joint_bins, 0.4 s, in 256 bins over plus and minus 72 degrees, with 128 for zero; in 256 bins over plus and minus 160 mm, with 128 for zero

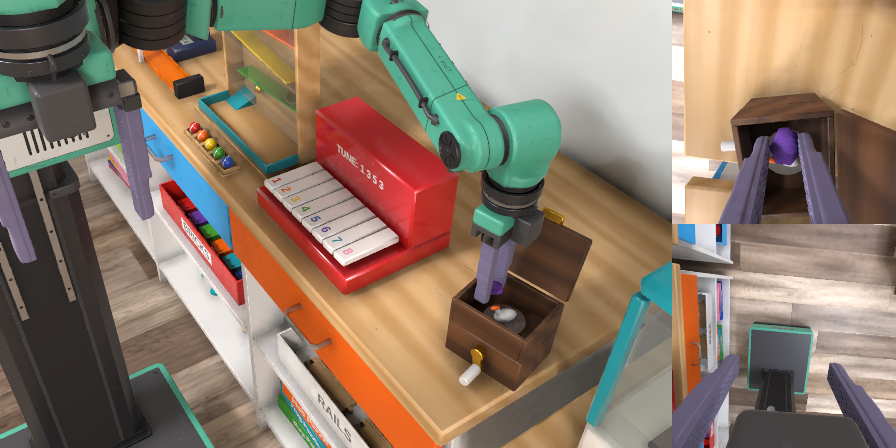R joints 133 16 -96 88 131 -98 73, 416 6 409, 0 0 -100, 0 -100 0, 80. L joints 68 81 -81 93 86 -78 26, 427 465 104, 0 0 -100, -23 97 0, 25. Torso joints 755. Camera 874 -74 766, -64 43 -64, 55 83 1

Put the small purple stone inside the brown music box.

128 128 128 128 128 128 128 255 124 126 126 125 127 134 128 61 128
